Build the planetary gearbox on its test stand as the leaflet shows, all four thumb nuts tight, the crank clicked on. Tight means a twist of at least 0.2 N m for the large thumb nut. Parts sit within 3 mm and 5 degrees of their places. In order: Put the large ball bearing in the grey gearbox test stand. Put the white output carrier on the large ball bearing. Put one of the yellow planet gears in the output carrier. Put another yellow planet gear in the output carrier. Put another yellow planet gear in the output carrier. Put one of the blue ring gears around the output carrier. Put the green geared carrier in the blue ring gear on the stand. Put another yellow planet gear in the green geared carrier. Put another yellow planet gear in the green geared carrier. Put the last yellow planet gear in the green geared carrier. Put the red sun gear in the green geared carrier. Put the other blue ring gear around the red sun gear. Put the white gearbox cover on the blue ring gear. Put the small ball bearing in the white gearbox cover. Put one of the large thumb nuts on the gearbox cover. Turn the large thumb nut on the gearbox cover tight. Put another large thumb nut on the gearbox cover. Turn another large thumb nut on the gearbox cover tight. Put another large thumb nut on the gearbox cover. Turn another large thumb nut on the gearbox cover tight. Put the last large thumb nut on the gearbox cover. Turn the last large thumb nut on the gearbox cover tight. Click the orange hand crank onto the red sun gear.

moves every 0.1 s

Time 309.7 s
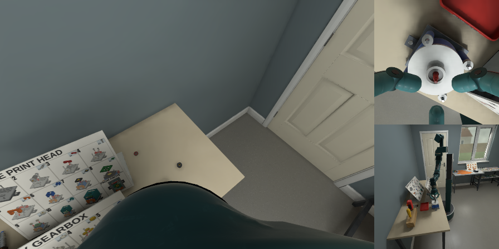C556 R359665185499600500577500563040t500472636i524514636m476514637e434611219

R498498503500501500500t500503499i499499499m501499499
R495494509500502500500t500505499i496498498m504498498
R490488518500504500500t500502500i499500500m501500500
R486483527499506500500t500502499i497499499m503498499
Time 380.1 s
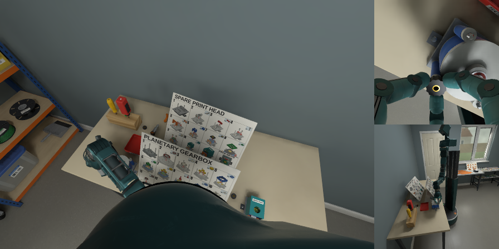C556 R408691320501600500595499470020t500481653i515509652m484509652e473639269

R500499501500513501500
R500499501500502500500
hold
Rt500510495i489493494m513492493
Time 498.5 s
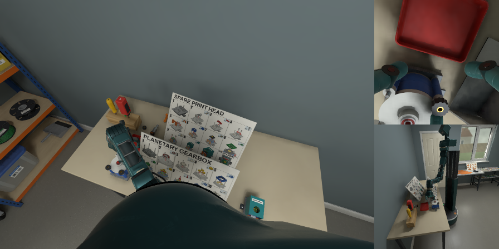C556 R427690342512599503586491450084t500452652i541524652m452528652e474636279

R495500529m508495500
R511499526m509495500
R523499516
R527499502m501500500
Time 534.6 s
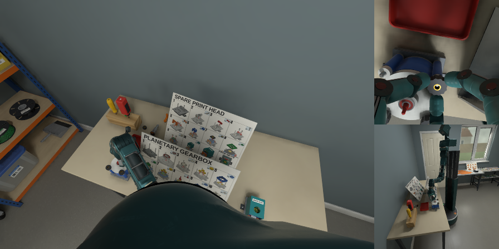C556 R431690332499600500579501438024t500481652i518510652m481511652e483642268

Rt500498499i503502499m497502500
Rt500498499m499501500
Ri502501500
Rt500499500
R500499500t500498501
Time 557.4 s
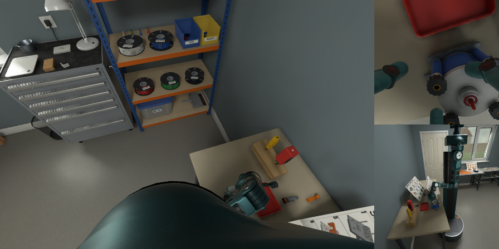C556 R561690293500600500450500413078t500452652i541524653m460523653e498647243

hold
R499500503
R497500506
R496500508
R496500509
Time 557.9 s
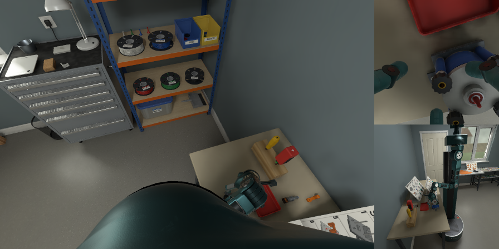C556 R560690295500600500450500413079t500452652i542524653m459524653e498647243

R496500509
R496500508
hold
hold
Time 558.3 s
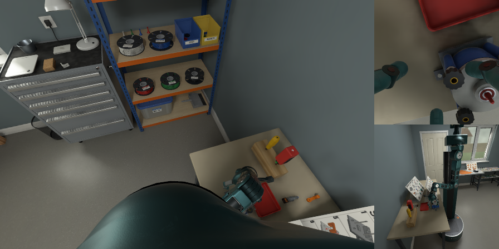C556 R559690298500600500450500413079t500452652i542524653m459524653e498647244

R500500500
hold
R501500502
R505500514
R508500523
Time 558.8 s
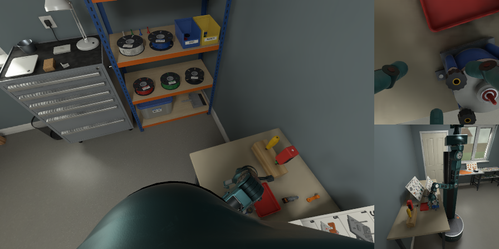C556 R560690300500600500450500413080t500452652i542524653m459524653e500647245

R502499510
R491500491
R480500486
R473500493
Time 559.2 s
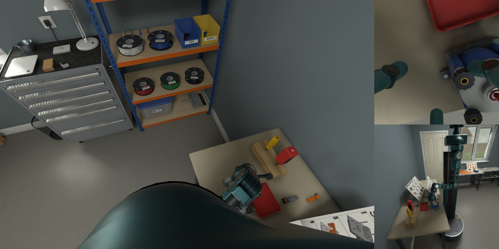C556 R557690300501600500451500413083t500452652i546526653m459524653e498647243

R474500508i495497500
R482500521i493496499
R497500527i493496499
R511500526i493496499
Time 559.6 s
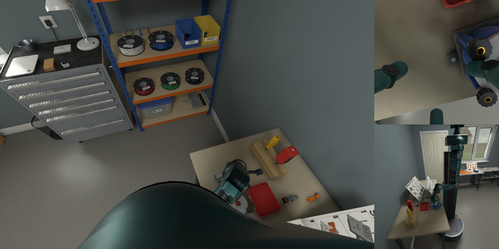C556 R551690306501600500450500413079t500452652i542524652m459524653e499647244

R521501516i498499500
R525500503i501501500
R521499489
R514499480
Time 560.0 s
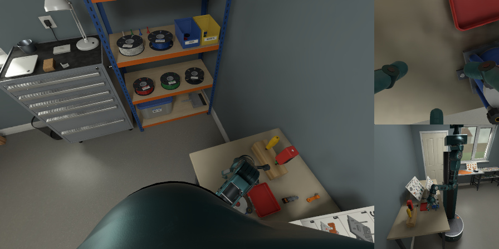C556 R559690308500600500450500413079t500452652i541523652m459524653e504647249

R502500476
R491500477
R480500485i501500501
R473501495
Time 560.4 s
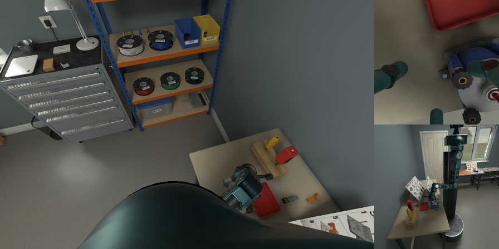C556 R557690300500600500451500413082t500452652i545526652m459524653e498647243

R474500509
R481500521i494496500
R496500527i493496499
R510500527i492496499
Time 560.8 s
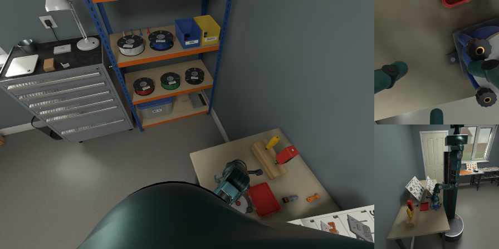C555 R550690305500600500450500413081t500452652i544526653m459524653e499647244

R522500517
R526500504i501500500
R522500490
R514499480
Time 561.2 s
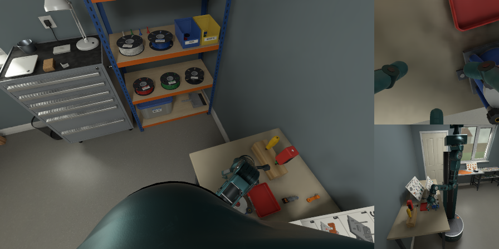C556 R559690308500600500450500413079t500452652i540523652m459524653e503647248

R501499475
R490500477
R481501486
R474501496
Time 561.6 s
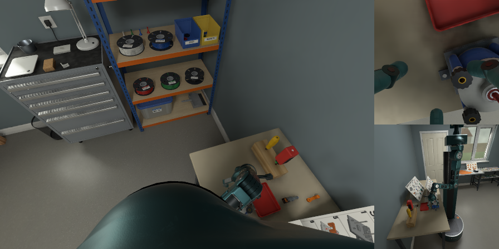C556 R557690300500600500451500413082t500452652i545526652m459524653e498647243

R474500510
R481500521i494497500
R495500527i492495500
R510500527i492495500
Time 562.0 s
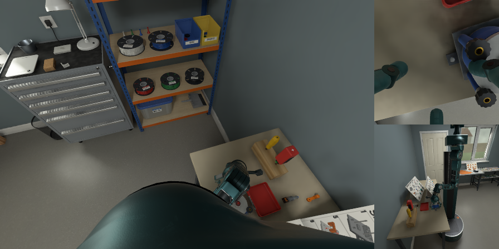C555 R550690305500600500450500413082t500452652i545526652m459524653e499647244

R522500518
R526500505i501500500
R522499490
R514499480
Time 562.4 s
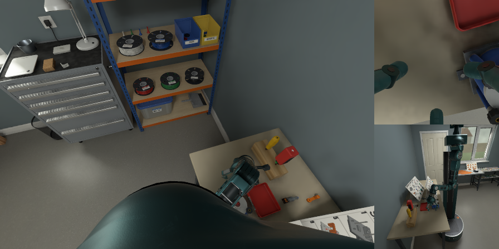C556 R559691308500600500450500413078t500452652i540523652m459524653e503647248

R501500475
R492500477
R492500486
hold
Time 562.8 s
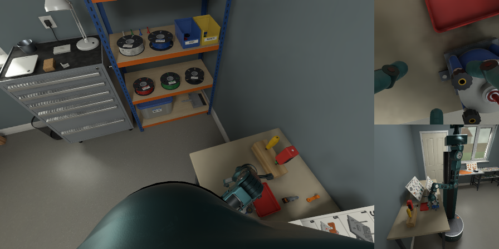C556 R559690300500600500451500413080t500452652i543525653m459524653e499647244

hold
hold
R488500500
R477500502
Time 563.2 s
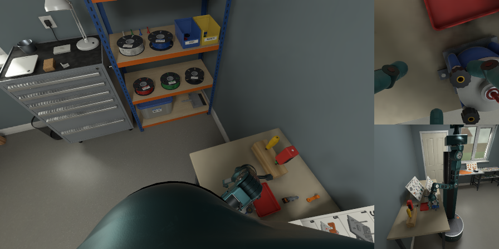C556 R557690300500600500450500413082t500452652i545526653m459524653e498647243

R475500510i496498500
R482500520i493496500
R496500527i491495499
R510500527i491495499
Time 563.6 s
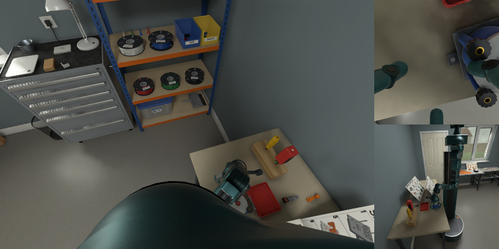C556 R551690306500600500450500413080t500452652i542524652m459524653e499647244

R521500517i497498500
R526500504i501501500
R523499489i503502500
R514499479
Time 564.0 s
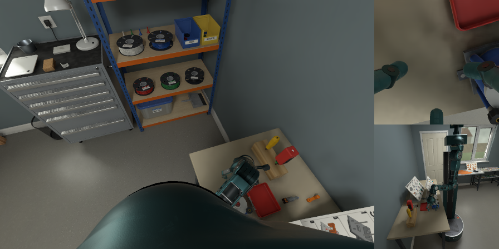C556 R559691308500600500450500413078t500452652i540523652m459524653e503647248

R501499475
R490500477
R481500486
R474501496
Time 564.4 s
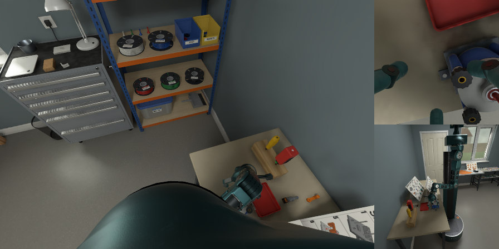C556 R557690300500600500451500413082t500452652i545526652m459524653e498647243

R475501510i497498500
R481500521i494496500
R495500527i491495500
R510500527i491495500
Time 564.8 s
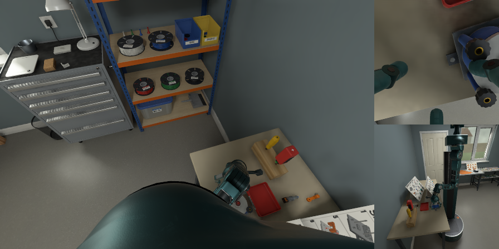C555 R550690305500600500450500413082t500452652i546526652m459524653e499647244

R522500517
R525500505i500500501
R522500490i502501500
R514499480
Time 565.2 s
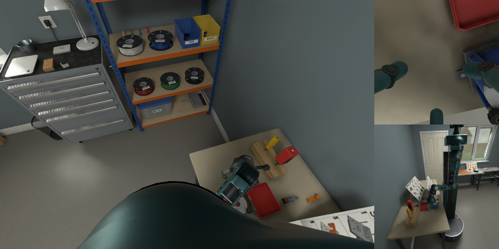C556 R559691308500600500450500413078t500452652i540523653m459524653e503647248

R501499475
R490500477
R481501486
R474501496
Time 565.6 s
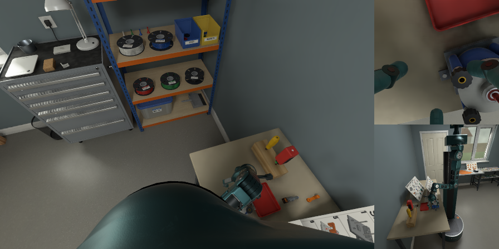C556 R557691300500600500451500413082t500452652i545526652m459524653e498647243

R474500510
R481500521i494496500
R495500527i492495500
R510500527i492495500
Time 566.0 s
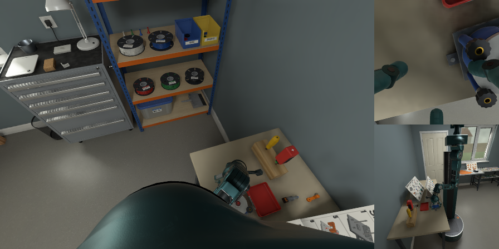C556 R551691306500600500450500413080t500452652i543525652m459524653e499647244

R522500517
R526500505i501500500
R522499490
R514499480
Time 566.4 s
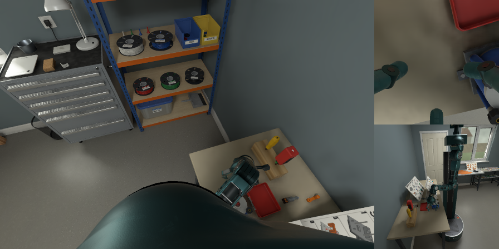C556 R558691309500600500450500413078t500452652i540523652m459524653e503647248

R501500475
R490500477
R480500486
R474501496
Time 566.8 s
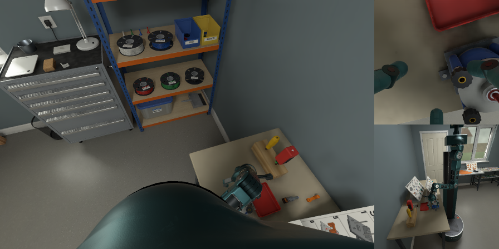C556 R558690300500600500451500413081t500452652i544525653m459524653e498647243

R475500509
R480500519i494496500
R489500517i492495499
R497500510i492495499
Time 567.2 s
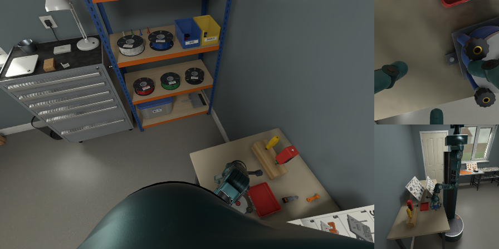C556 R550691304501600500450500413080t500452652i542525652m459524653e497647242

Ri498499500
Ri501501500
hold
hold
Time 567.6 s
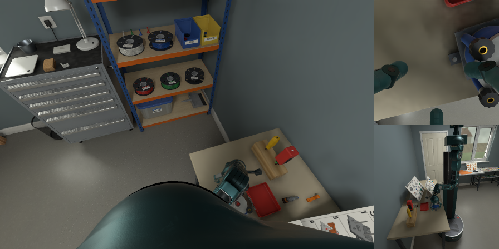C556 R549691305500600500450500413079t500452652i541523652m459524653e497647242

hold
R500500500
hold
hold
